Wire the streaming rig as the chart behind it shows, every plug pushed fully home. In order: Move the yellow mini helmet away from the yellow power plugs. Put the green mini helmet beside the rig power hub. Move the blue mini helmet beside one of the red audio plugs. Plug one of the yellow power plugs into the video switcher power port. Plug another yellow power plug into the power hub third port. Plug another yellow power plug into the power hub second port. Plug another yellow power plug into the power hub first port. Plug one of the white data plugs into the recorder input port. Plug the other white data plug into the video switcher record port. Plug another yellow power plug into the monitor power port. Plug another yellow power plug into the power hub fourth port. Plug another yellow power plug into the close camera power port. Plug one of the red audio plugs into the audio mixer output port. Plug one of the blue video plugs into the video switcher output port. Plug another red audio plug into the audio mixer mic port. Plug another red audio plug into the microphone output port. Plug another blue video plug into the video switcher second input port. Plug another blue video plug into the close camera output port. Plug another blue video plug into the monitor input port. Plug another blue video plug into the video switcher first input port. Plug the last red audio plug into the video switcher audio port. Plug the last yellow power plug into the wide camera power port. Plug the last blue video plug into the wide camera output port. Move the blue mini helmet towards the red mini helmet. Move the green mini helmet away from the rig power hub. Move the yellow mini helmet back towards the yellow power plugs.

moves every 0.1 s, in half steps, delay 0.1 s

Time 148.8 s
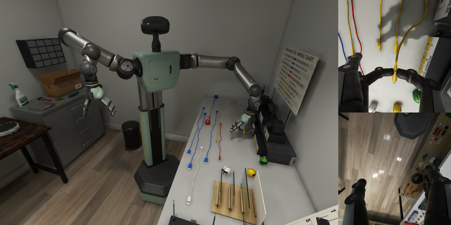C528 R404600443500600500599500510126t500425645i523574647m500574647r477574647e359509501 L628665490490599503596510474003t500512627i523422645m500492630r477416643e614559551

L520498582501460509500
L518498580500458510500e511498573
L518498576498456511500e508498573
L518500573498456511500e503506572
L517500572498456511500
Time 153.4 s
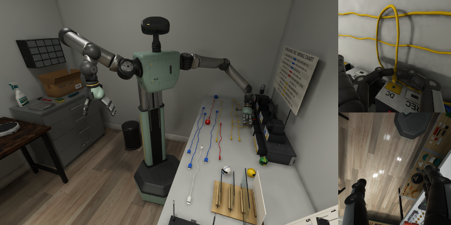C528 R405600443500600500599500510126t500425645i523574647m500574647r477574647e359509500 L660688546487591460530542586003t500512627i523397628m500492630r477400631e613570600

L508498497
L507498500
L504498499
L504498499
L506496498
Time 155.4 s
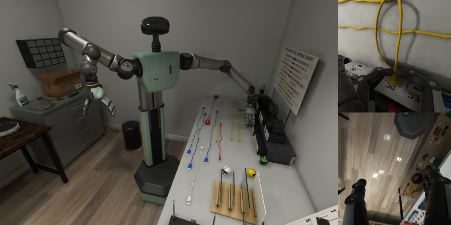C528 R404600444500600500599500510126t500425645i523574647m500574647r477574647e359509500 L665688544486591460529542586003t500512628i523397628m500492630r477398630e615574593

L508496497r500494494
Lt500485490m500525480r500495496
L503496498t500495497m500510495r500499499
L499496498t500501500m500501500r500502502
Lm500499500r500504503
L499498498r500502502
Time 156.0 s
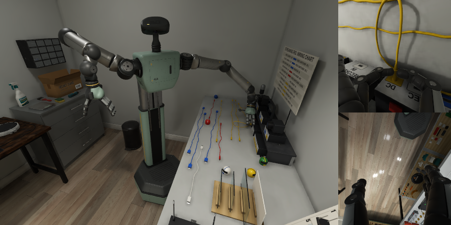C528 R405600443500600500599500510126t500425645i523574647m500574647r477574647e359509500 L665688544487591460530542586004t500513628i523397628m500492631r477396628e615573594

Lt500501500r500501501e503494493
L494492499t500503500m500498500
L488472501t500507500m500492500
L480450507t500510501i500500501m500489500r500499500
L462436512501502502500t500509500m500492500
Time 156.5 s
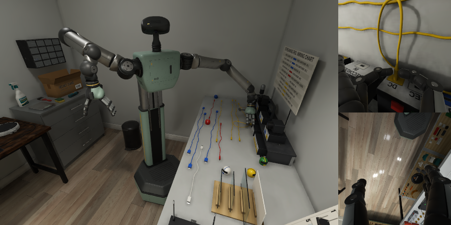C528 R405600443500600500599500510126t500425645i523574647m500574647r477574647e359509500 L664685544487591460530542586011t500517628i523397628m500488631r477398630e615570596

L441434518501506502500t500503500
L425438509503514500500t500499500
L419444497504524499500i500499499
L426456477508538497500
L434468459511552495500
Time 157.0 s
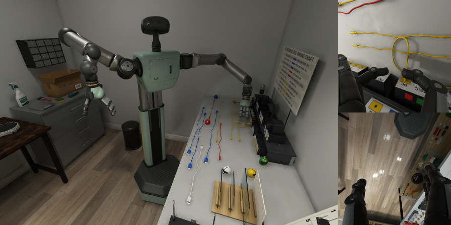C528 R404600444500600500600500510126t500425645i523574647m500574647r477574647e359509500 L649669547484592463539540583024t500523628i523399630m500480631r477399630e609562614

L445480451511558495500
L455486451511558492500
L462490454510556490500
L466492460509552491500e517488441
L479494478504532495500
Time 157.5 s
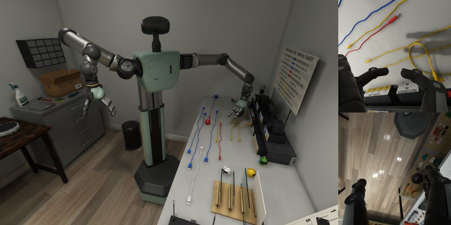C528 R405600443500600500599500510126t500425645i523574647m500574647r477574647e359509500 L635663535478596483579528555024t500522629i523399630m500480631r477399630e613561604

L493496493
hold
hold
hold
hold
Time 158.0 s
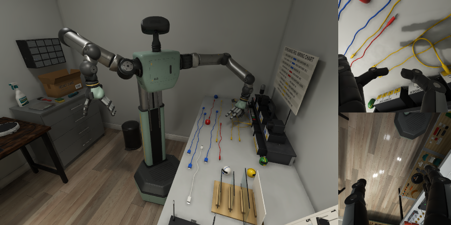C528 R405600444500600500599500510126t500425645i523574647m500574647r477574647e359509500 L632663532478597488586525544024t500522629i523399630m500480631r477399630e614560600

B503497500
B511487500
B519475500
B524469500
B522472500
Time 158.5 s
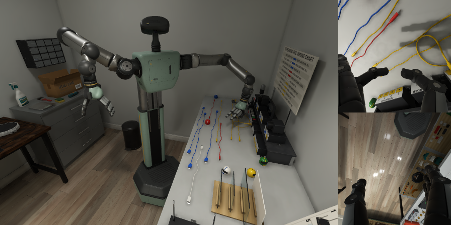C528 R403599439500600499599500510126t500425645i523574647m500574647r477574647e357509494 L631663527478597487586526544024t500522629i523399630m500480631r477399630e612560593

B514483500
hold
hold
hold
hold
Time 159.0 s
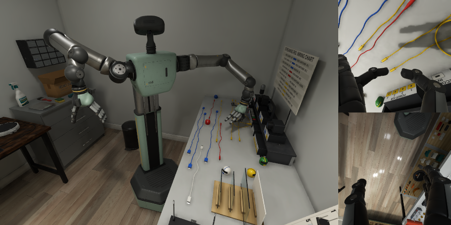C528 R398600427500600500600500510126t500425645i523574647m500574647r477574647e353509485 L626663516478597488586525544024t500522629i523399630m500480631r477399630e608560584

hold
hold
hold
hold
hold
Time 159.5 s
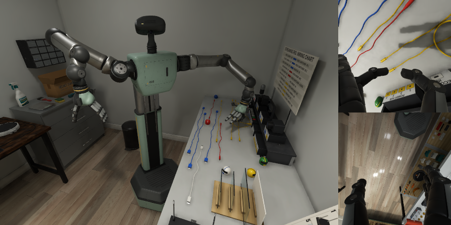C528 R398600427500600501599500510126t500425645i523574647m500574647r477574647e353509484 L626663515478597488586525544024t500522629i523399630m500480631r477399630e609560583

hold
L487502482503524493500
L473506463505548489500
L467512455505560486500
L466518460504562485500
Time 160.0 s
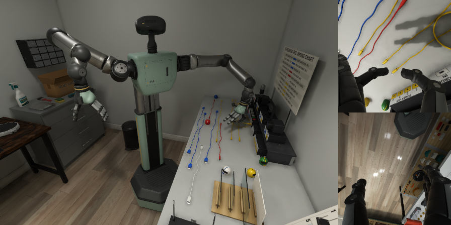C528 R399600428500600500599500510126t500425645i523574647m500574647r477574647e353509484 L624664513480598493594521529024t500522629i523399630m500480631r477399630e610559579

L469526468501562484500
L473536473499560486500e506498447
L476550478499548488500e504508448
L482556478499534491500
L487554485499518496500
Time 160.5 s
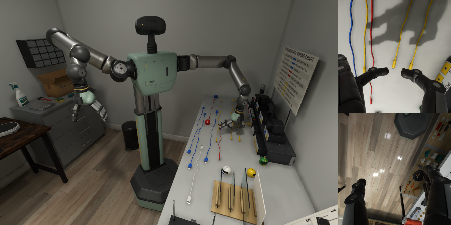C528 R399600428500600500599500510126t500425645i523574647m500574647r477574647e353509485 L616673504493600502596507475024t500522629i523399630m500480631r477399630e611560564

L492542489
L495524496
hold
hold
L498498501
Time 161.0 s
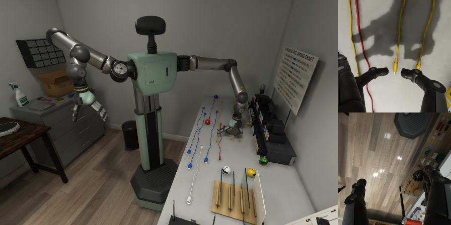C528 R399600428500600500599500510126t500425645i523574647m500574647r477574647e353509485 L614683501495600502594506467024t500522629i523399630m500480631r477399630e611564558

hold
hold
hold
L498500501
hold
hold
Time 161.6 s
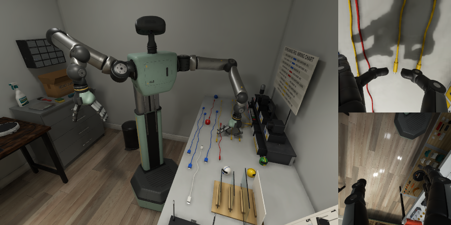C528 R399600428500600500599500510126t500425645i523574647m500574647r477574647e353509485 L614683501495600502594506467024t500522629i523399630m500480631r477399630e611564558

hold
L501518502499502498500
L502538503499504498500
L501540504
L500530503
L498516501
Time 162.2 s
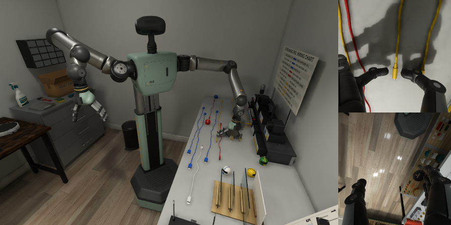C528 R399600428500600500599500510126t500425645i523574647m500574647r477574647e353509485 L614690501495600502594505466024t500522629i523399630m500480631r477399630e611567556

hold
Lt500501502
Lr500498498
Lt500501503
Lt500500502i500499499m500501500
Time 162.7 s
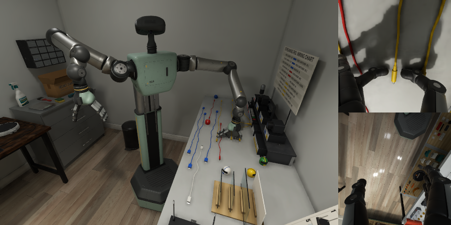C528 R398600428500600500599500510126t500425645i523574647m500574647r477574647e353509485 L614691501496600501594504466023t500521627i523399630m500480630r477399630e611568555

Lt500497502m500505501r500499499
Lm500505500
Lt500497501m500505500
Lt500497501m500505500
Lm500505500
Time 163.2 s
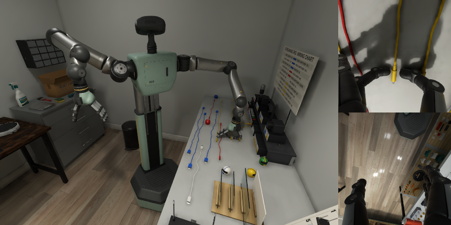C528 R398600428500600500599500510126t500425645i523574647m500574647r477574647e353509485 L615691501496600501594504466016t500518628i523399631m500485630r477399630e611568555

Lt500498502
Lt500497501m500504500
Lm500504500
Lt500497501m500505500
Lt500497499i500499499m500507496r500499499
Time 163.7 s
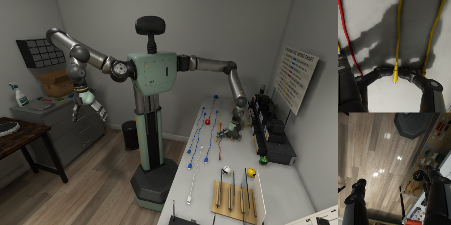C528 R398600428500600500599500510126t500425645i523574647m500574647r477574647e353509485 L614691500496600501594504466008t500516628i523399631m500490630r477399630e611568555

Lt500488494i500501501m500520487r500502501
Lt500481487i500504503m500529474r500505504
Lt500479486i500507505m500531472r500507506
L500502503i500507505m500530473r500508506
L500496503i500507505r500509507
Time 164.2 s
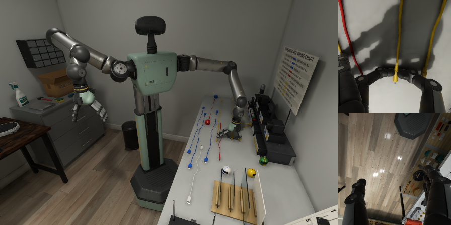C528 R398600428500600500599500510126t500425645i523574647m500574647r477574647e353509485 L614691501495600501594505466003t500514627i523404634m500493629r477401632e611568555

L500488503t500479487i500507504m500531473
L501476502t500479486i500507504m500531472r500507505
L500468500i500507504
L497462502i500507504m500532471
L498462501500500500500
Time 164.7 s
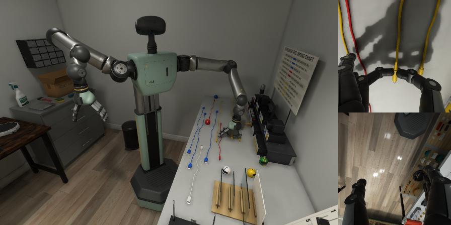C528 R399600428500600500599500510126t500425645i523574647m500574647r477574647e353509485 L614687501495600502594505466002t500512627i523413640m500492630r477411640e611566557

L498476501i500507503r500502501
hold
hold
Li500502501r500503501
L497494500
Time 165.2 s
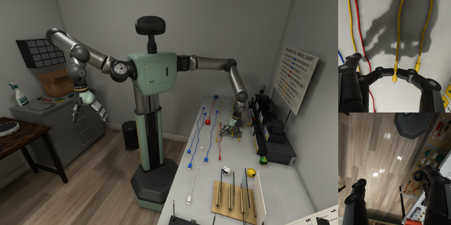C528 R399600428500600500599500510126t500425645i523574647m500574647r477574647e353509485 L614682501495600502594505466002t500512627i523422644m500492630r477413641e611564559

L493474490r500504502e501486492
L486452478501496502500r500505502e499474488
L479438461501484504500
L475434449502474506500
L470442435502468506500r500503501
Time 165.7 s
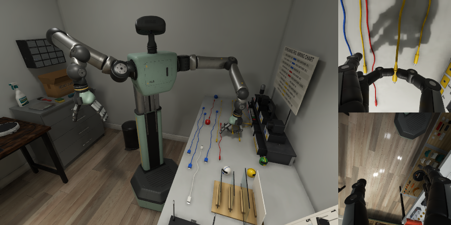C528 R399600428500600500599500510126t500425645i523574647m500574647r477574647e353509485 L612673496494600502595507471002t500512627i523423645m500492630r477420644e611560557

L467456427501466509500
L464472420501466509500
L464482415500466507500
L464490415499466508500
L465492417499464508500
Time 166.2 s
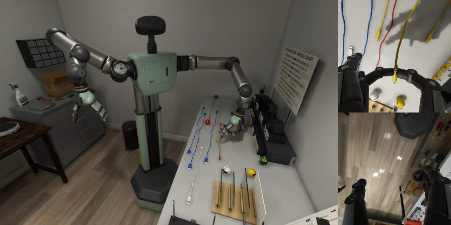C528 R399600428500600500599500510126t500425645i523574647m500574647r477574647e353509485 L602663475486599500599514502002t500512627i523423645m500492630r477422645e610559543

L463494418499464508500e480510438
L462492416496466508500e481508440
L465492417495466506500
L465494417495466506500
L469496416496466508500
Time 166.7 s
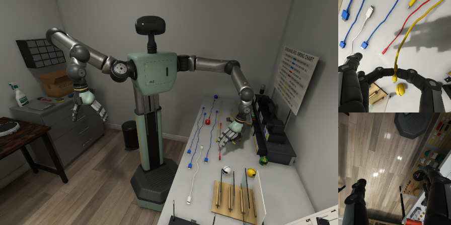C528 R398600427500600500599500510126t500425645i523574647m500574647r477574647e353509485 L592661451479597492591522534002t500512627i523423645m500492630r477422645e604562527

L479492426495466506500
L513496481495466506500
L548502542495464506500
L565506576492464506500
L566510581492466506500
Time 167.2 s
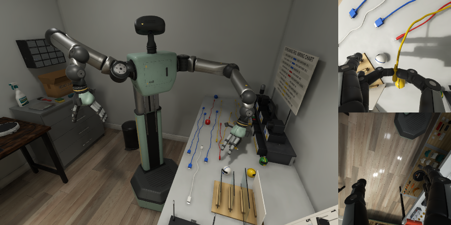C528 R398600427500600500599500510126t500425645i523574647m500574647r477574647e353509485 L592660441477596482574529561002t500512627i523423645m500492630r477422645e604566526

L563516578492466506500e528508593
L560520573494466505500
L561522574494468505500
L559524576494470505500
L562528576492472503500
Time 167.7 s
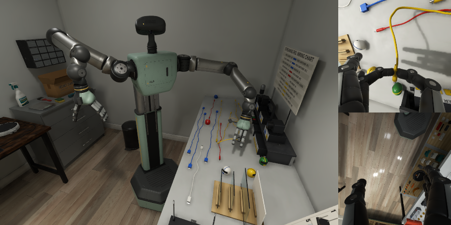C528 R399600428500600500599500510126t500425645i523574647m500574647r477574647e353509485 L610665461480593468549538579002t500512627i523423645m500492630r477422645e610569553

L564532572494476502500
L561546554496484501500
L556560534497488500500
L543562511
L529556496
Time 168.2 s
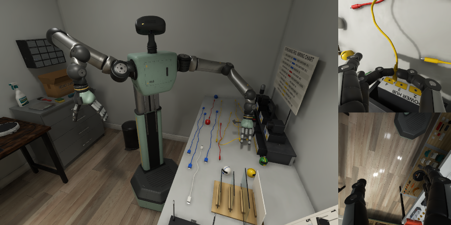C528 R399600428500600500599500510126t500425645i523574647m500574647r477574647e353509485 L627677476485591460531542585002t500512627i523423645m500492630r477422645e610573565

L520542493
L515530497
L509512499
L501502502
hold
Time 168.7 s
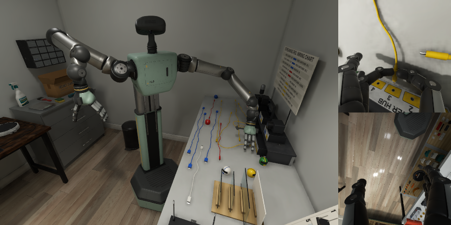C528 R399600428500600500599500510126t500425645i523574647m500574647r477574647e353509485 L633688475485591460531542585002t500512627i523423645m500492630r477423645e609579558

R498500501
Lt500480485i500494497r500493497
Li500483490r500483490
Li500478487r500478486
Li500482488r500481487
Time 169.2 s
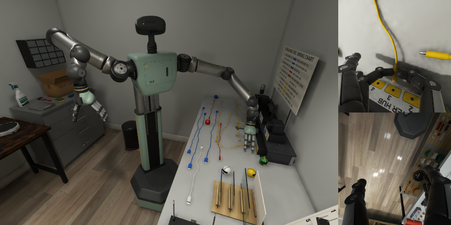C528 R399600428500600500599500510126t500425645i523574647m500574647r477574647e353509485 L633688475486591460531542585002t500512627i523417642m500492630r477416642e609579558

Li500488490r500488491
hold
Li500495495
hold
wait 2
L512496496
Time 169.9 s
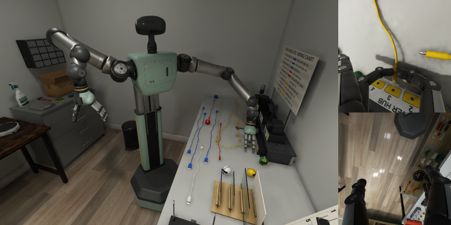C528 R399600428500600500599500510126t500425645i523574647m500574647r477574647e353509485 L633688475486591460531542585002t500512627i523401632m500492630r477397628e609579558

L521494492e499496474
L519496492500498500500
L514496495
L507498500
L504496499
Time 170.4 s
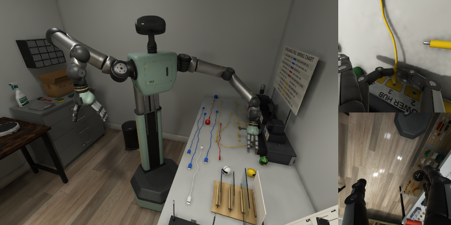C528 R399600427500600500599500510126t500425645i523574647m500574647r477574647e353509485 L637687473486591460530542585002t500512627i523401632m500492630r477397628e609579554

L506498501
L506498501
L507498500
L509498499
L512498499499500498500
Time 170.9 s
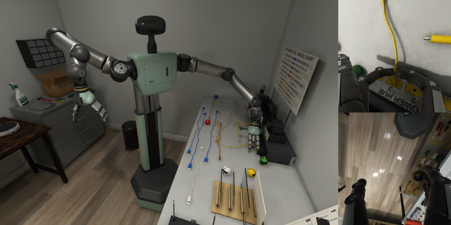C528 R399600428500600500599500510126t500425645i523574647m500574647r477574647e353509485 L639687473486591460530542585002t500512628i523401632m500492630r477397628e608579552

L513496498
L518496497
L520496498
L522496499
L523496498
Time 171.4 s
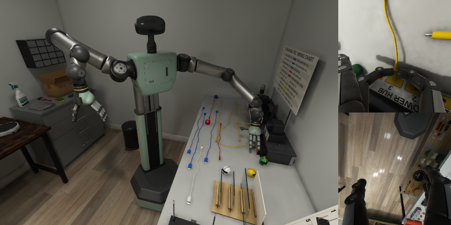C528 R398600428500600500599500510126t500425645i523574647m500574647r477574647e353509484 L640688472485591460531542585002t500512628i523401632m500492630r477397628e608580550

L517498500
L516496501
L511496502
L507496503
hold
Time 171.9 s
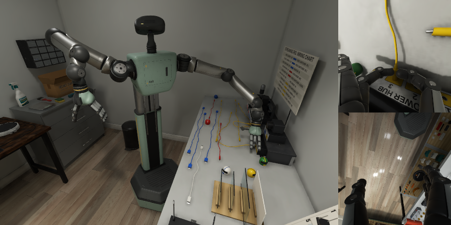C528 R398600428500600500599500510126t500425645i523574647m500574647r477574647e353509484 L641688472486591460531542585002t500512628i523401632m500492630r477397628e608580550

L507496503
hold
hold
L505498504t500489493i500497498m500519487
L502498503t500500499i500499500m500501500
Lt500501500
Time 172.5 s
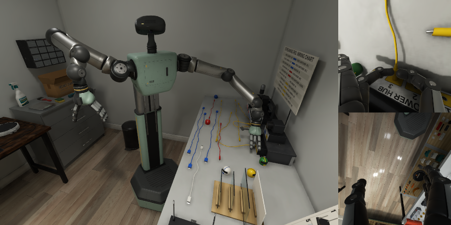C528 R398600428500600500599500510126t500425645i523574647m500574647r477574647e353509484 L641688472486591460531542585002t500512628i523400632m500492630r477397628e608580550

Li500501501m500500499
Lt500501500m500501499
L501496504t500501500m500500499
L494474505t500505500m500497499
L483450507500502500500t500509500i500498499m500491498
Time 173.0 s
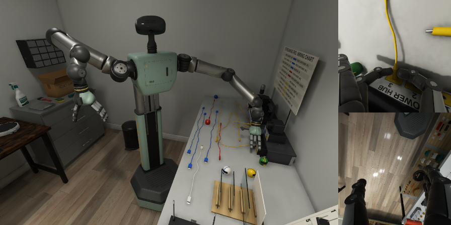C528 R399600427500600500599500510126t500425645i523574647m500574647r477574647e353509485 L641687472486591460531542585007t500514628i523400632m500490631r477397628e608580551

L462434512501508502500t500508501i500498498m500490500
L447432519504516499500t500505501m500493500
L443438524508532497500t500501501i500498498r500500501
L448448527509546496500i500496497
L464460528511556495500
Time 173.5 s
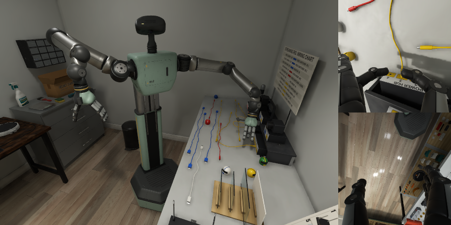C528 R399600428500600500599500510126t500425645i523574647m500574647r477574647e353509485 L630670477482592466547538580024t500522629i523401632m500480630r477396628e611570562

L479472530513562493500i500497497e501470467
L492482530511564492500e503470456
L499488530510562490500
L503498528509562489500
L501508526508562487500
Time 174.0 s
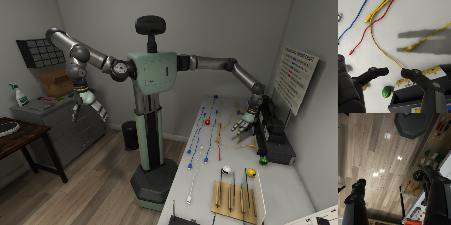C528 R399600428500600500599500510126t500425645i523574647m500574647r477574647e353509484 L626665486478597488587525543023t500521629i523397629m500480630r477398630e611562556

L502516523505562486500
L502520520504562485500
L500524517501562484500
L499528516499560486500
L501540519499550488500
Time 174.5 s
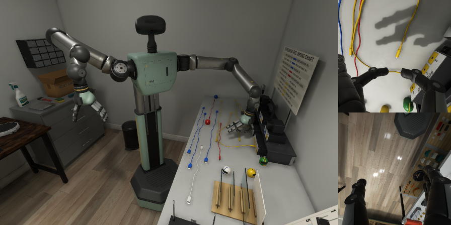C528 R399600428500600500599500510126t500425645i523574647m500574647r477574647e353509484 L627671491489599501599511487023t500521629i523397629m500480630r477399630e611561551

L504550522499538491500
L502550520498520494500e497512500
L501540514
L500520507
L501506504
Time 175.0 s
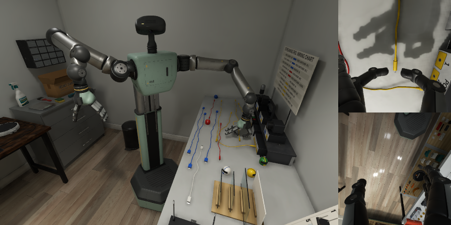C528 R399600428500600500599500510126t500425645i523574647m500574647r477574647e353509485 L628683496495600502593505464023t500521629i523397629m500480630r477399630e611564550

L498498501
hold
L498500501
L500518503500494500500
L499536506500490500500
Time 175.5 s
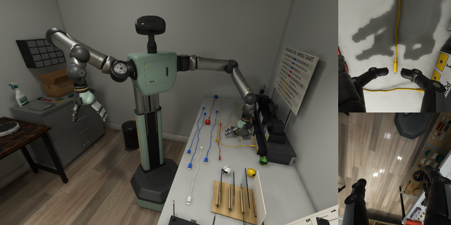C528 R399600428500600500599500510126t500425645i523574647m500574647r477574647e353509485 L628684496495600502594505465023t500521629i523397629m500480630r477399630e611565550

L499540506
L500532503
L500516503
Lt500501501
hold
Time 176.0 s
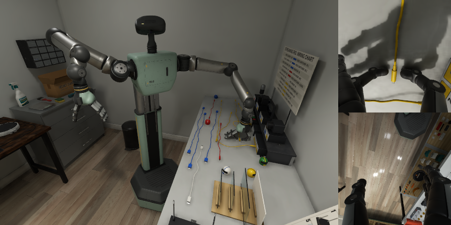C528 R398600428500600500599500510126t500425645i523574647m500574647r477574647e353509485 L628691496496600502595505469023t500521628i523397629m500480630r477399630e610569548

hold
Lt500500501m500501500
Lt500497501m500505500
hold
Lm500505500
Lt500497501m500505500
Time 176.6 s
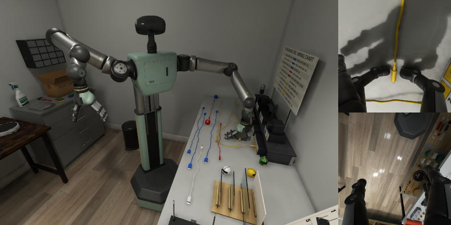C528 R399600428500600500599500510126t500425645i523574647m500574647r477574647e353509484 L628691496496600501595505469017t500519627i523397629m500484630r477399630e610570548

Lm500505500
Lt500497501m500505500
Lm500505500
Lt500497501m500505500
Lt500501501m500501500
Lt500493497i500503503m500512492r500501500
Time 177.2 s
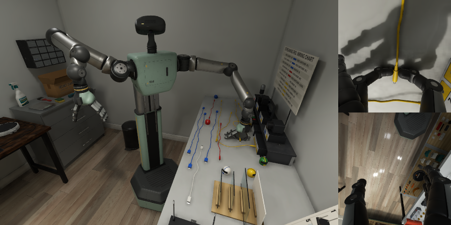C528 R398600428500600500599500510126t500425645i523574647m500574647r477574647e353509485 L628691496496600501595505469007t500516628i523397629m500491630r477399630e610570548

Lt500485491i500506505m500523481r500503503
L498502504t500480486m500530472r500506505
L498494504i500506505m500528475r500506505
L498486504t500480487i500506505m500530475r500507505
L498474501i500507505r500506504
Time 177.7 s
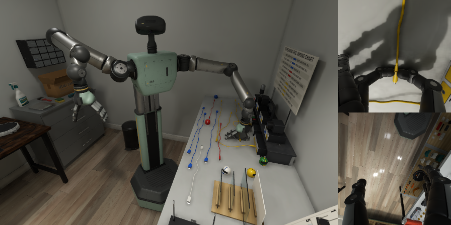C528 R399600428500600500599500510126t500425645i523574647m500574647r477574647e353509485 L628691496495600502595505469003t500513626i523403634m500493628r477404635e610569548

L498468501i500507505m500530474r500504503
L498462501m500530473r500505503
L498462501i500506503r500505503
L500474500r500503502
Li500504502r500503502
